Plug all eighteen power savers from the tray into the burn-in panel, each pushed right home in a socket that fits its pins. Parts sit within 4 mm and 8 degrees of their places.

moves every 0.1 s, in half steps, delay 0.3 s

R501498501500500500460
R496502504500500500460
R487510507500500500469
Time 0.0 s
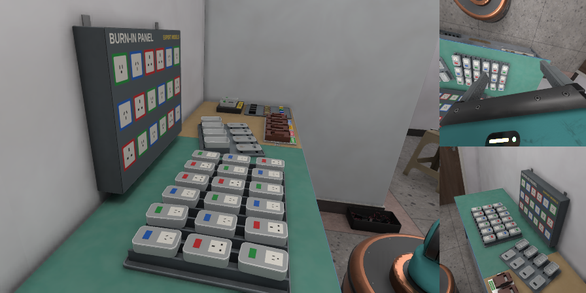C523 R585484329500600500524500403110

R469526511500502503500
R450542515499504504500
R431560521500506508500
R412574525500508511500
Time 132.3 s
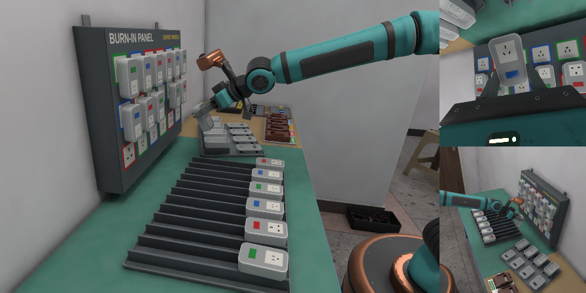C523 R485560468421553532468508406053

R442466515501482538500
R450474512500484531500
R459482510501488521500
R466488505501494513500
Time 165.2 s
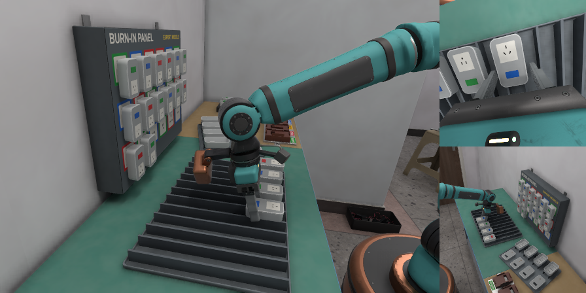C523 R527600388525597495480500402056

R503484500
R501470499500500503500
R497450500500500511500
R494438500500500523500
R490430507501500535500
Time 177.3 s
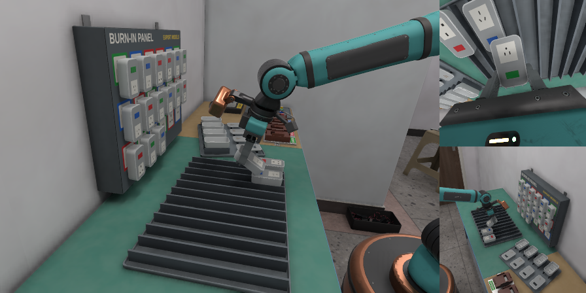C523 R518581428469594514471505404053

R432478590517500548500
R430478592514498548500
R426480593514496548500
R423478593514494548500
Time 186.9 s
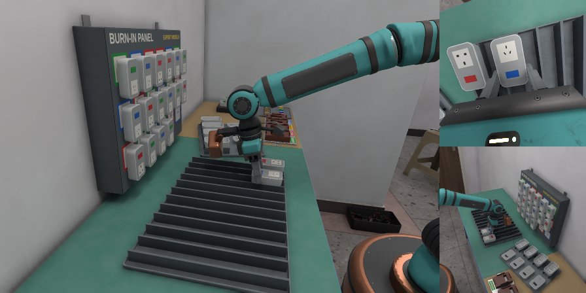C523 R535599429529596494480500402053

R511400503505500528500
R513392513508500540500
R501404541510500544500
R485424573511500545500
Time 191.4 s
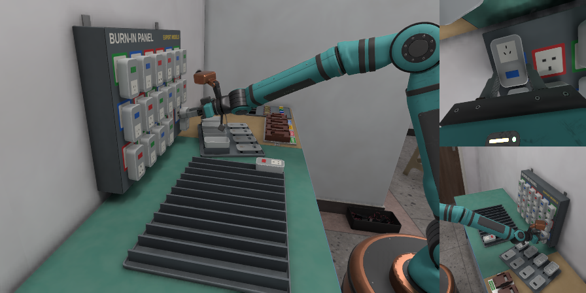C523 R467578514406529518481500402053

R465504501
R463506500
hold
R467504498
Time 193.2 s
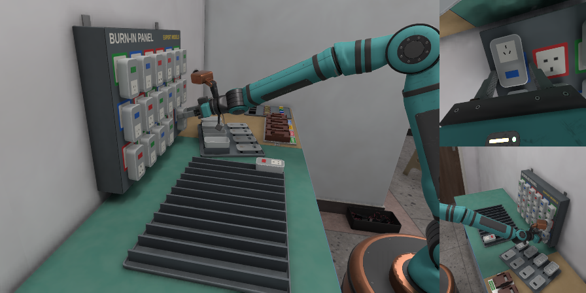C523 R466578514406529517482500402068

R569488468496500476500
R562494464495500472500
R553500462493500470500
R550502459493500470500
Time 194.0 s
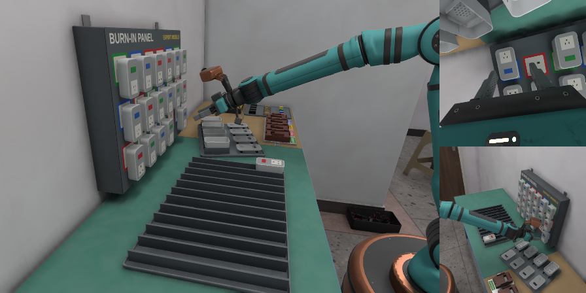C523 R484577505416552515482500402068

R565508435490500456500
R568508430489502452500
R571508427490502450500
R571508427490500450500
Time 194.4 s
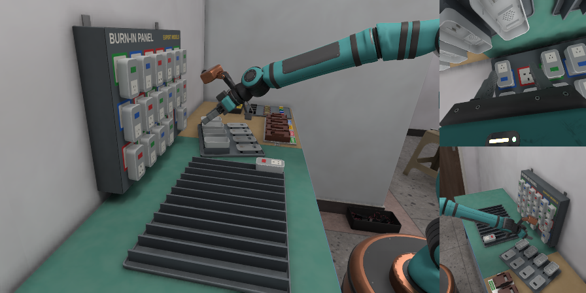C523 R494578496430570513482500402068

R573506425490500450500
R573506425488500450500
R571506424488500450500
R570508423488500450500
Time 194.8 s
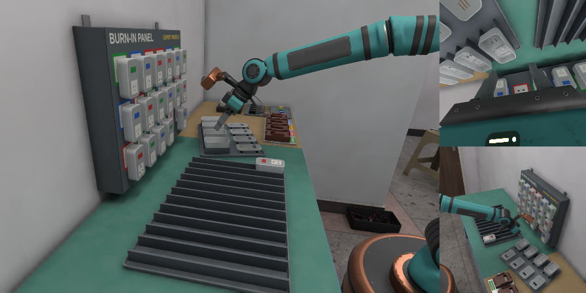C523 R506580484453588509481500402068

R568506421490500450500
R570508420490500450500
R570510420488500450500
R570514423488500450500
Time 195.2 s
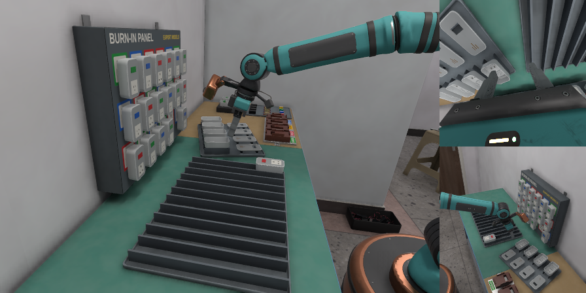C523 R518581471480598504480500402068

R568516424488500450500
R563520430489500455500
R554522438490500462500
R541526454490500473500
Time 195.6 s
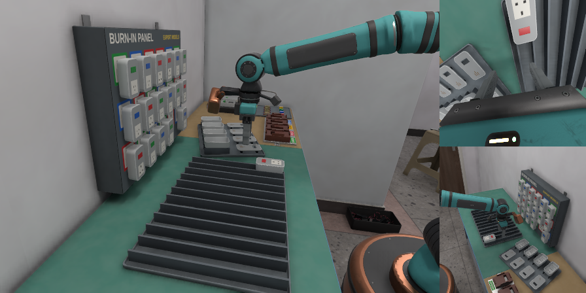C523 R530584459509600499480501402068

R528526466494500483500
R517522477
R510516487
R506510494
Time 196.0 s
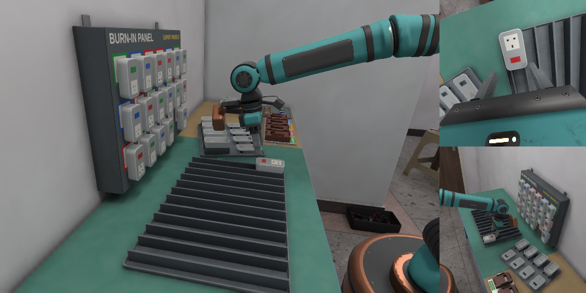C523 R538588450527596495480500402068

R503504497
hold
hold
hold
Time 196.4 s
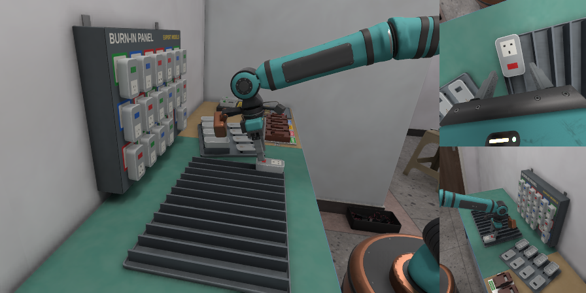C523 R539591449529596495480501402068

R503506500
R504516499
R506530497
R506540497
R504540499
R503532500
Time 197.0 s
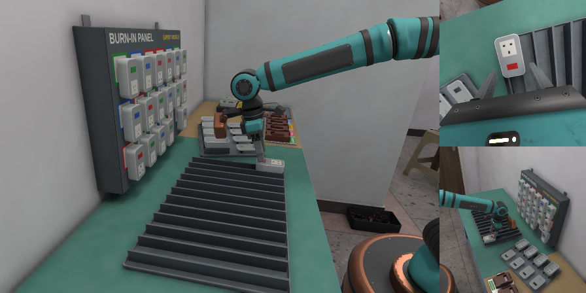C523 R539593449528596495480500402068

R501516499
hold
hold
R501498499500498500479
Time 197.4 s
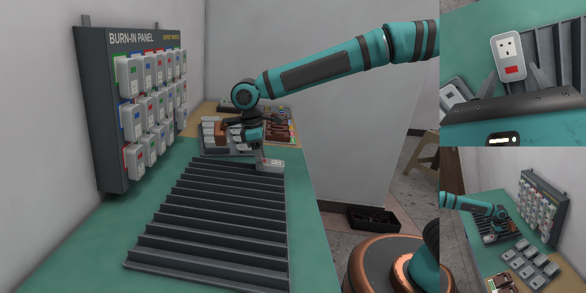C523 R539599449529596495480500402068

hold
hold
hold
R503496500
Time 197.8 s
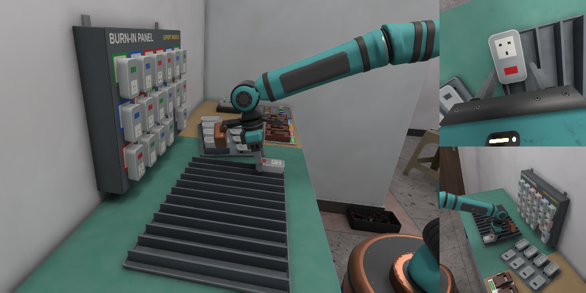C523 R539600449529596495480500402053

R503484500
R503470500500500503500
R503448497501500513500
R504434499503500523500
R499426507508500534500
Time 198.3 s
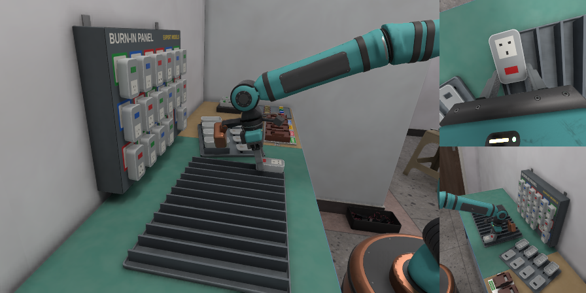C523 R539598449528596495481500402053

R490430521510500541500
R469446537511500545500
R449460551511500548500
R432470556511500548500
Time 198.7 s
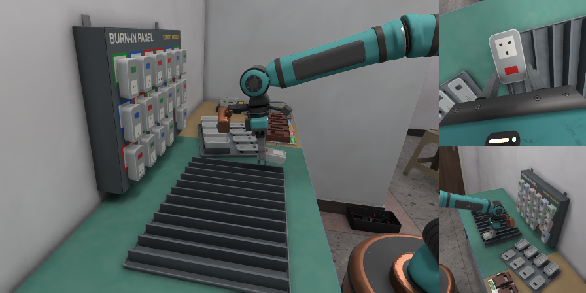C523 R539587450512599498481500402053

R428474560510500550500
R426476559510500550500
R426476559510500550500
R426476559512500550500
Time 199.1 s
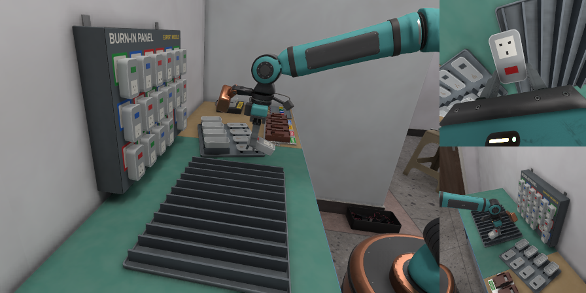C523 R529581459484599503481500402053

R426476559512500550500
R426478559512500550500
R425478558511500548500
R423476556511500548500
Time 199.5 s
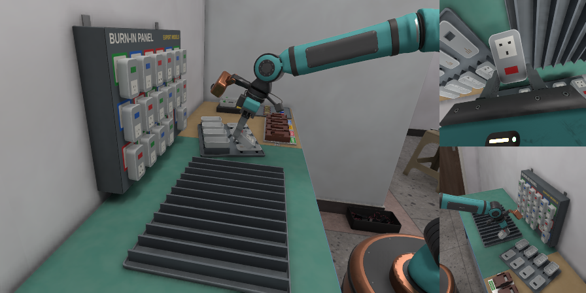C523 R515578469457590508481500402053

R426476556511500548500
R429478550510500547500
R435480548510500544500
R440482542508500540500
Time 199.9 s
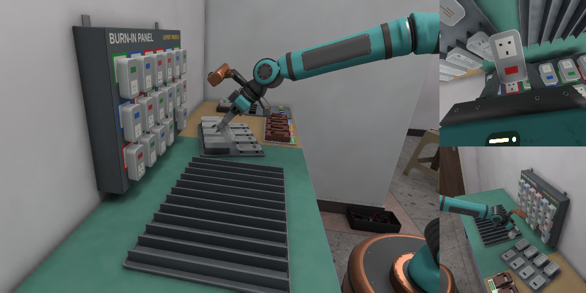C523 R502574478433574512482500402053

R447486535508500534500
R455488528505500528500
R459488524506500525500
R462490521506500525500
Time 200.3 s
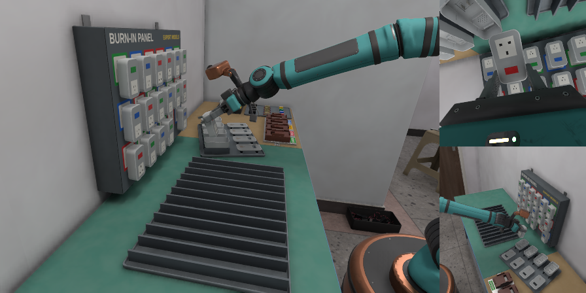C523 R491571486418555515482500402053

R459492518506500525500
R459494515506500525500
R453496515506500523500
R448500515506502520500
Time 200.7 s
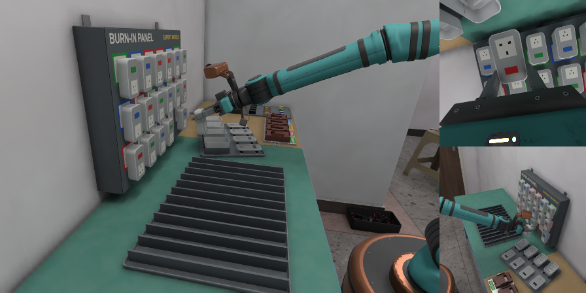C523 R483570490411542516482500402053

R448504512503502514500
R453514510
R466516505501500504500
R479520501
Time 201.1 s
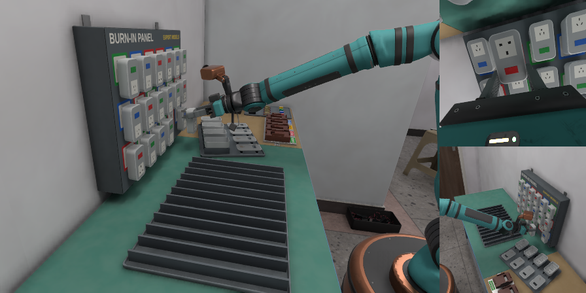C523 R474571492407531518481500402053

R489514500
R494512500
R497508500
hold
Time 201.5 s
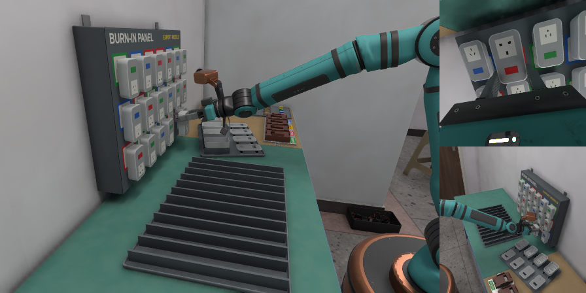C523 R469575493406529518481500402053

hold
hold
R500494500
R496494501499500501500
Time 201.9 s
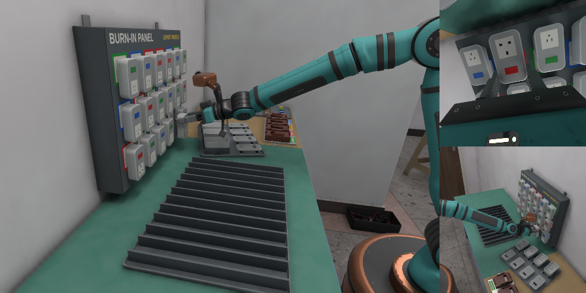C523 R469576493406529518481500402053

R489496503
R483496503
R477498503
R472498503
R465500504
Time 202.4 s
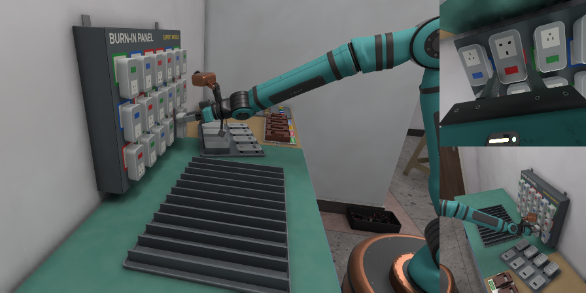C523 R467576494406529518481499402053

R462502504
R463502503
R466504503
R463504503
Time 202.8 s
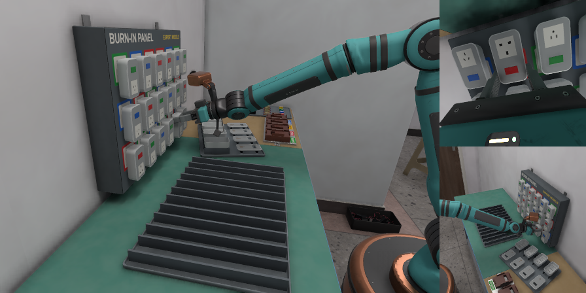C523 R463576494406529518481499402053

R463506503
R463506503
hold
hold
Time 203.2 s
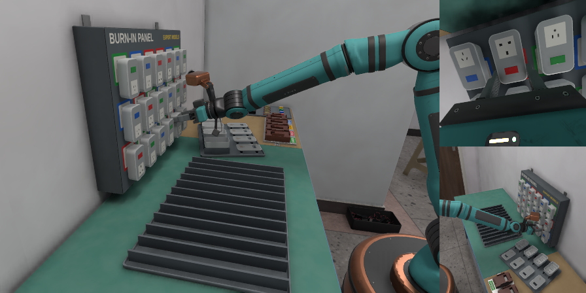C523 R462576494406530519480499402053

R486502500
R500498500
R503496500
R501496499500498500515
hold
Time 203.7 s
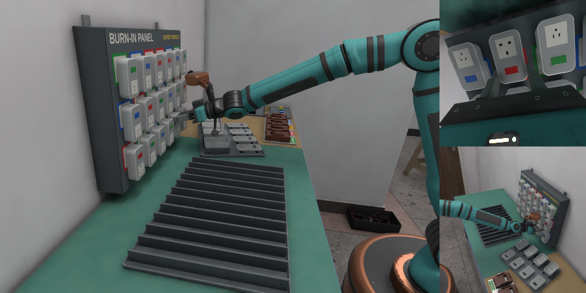C523 R462576494406529518480499402053

R500496497
hold
R507494499
R516496496
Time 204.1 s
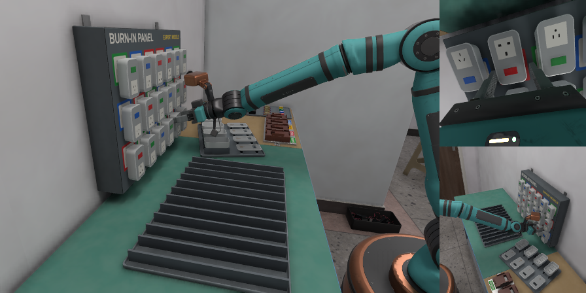C523 R461576494406530518481499402068

R530496493
R552494488
R576492483
R598480479
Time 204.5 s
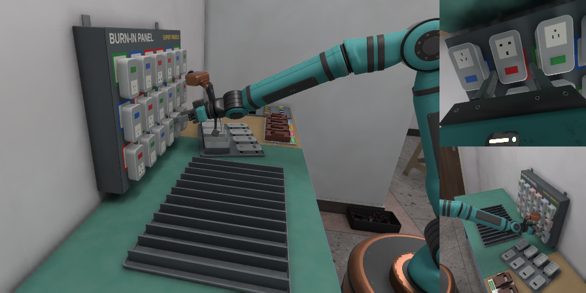C523 R463576494406529518481499402068

R610468475
R610454475
R601450477
R576458483
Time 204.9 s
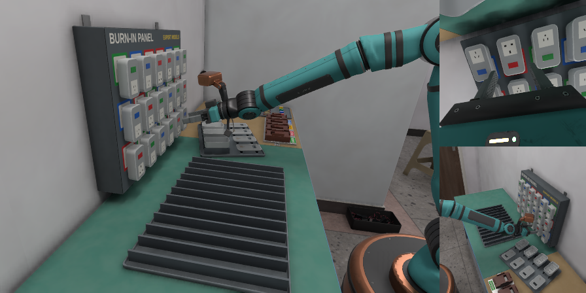C523 R478573491406529518481499402068

R551470489
R527484493
hold
hold
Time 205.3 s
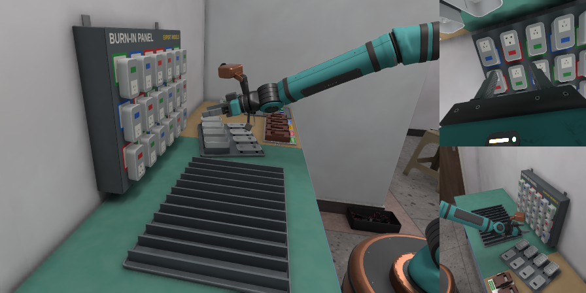C523 R493566489406529518481499402068

R501496499
hold
hold
hold
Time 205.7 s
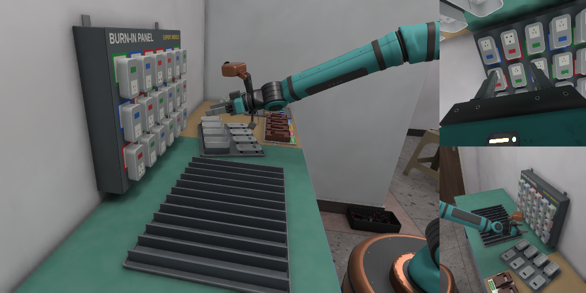C523 R494566488406530518481499402068

hold
hold
hold
hold
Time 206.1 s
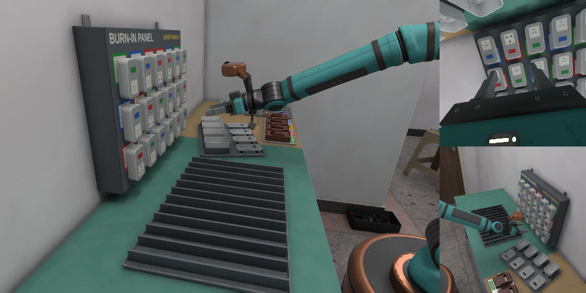C523 R494566488406530518481499402068

hold
hold
hold
hold
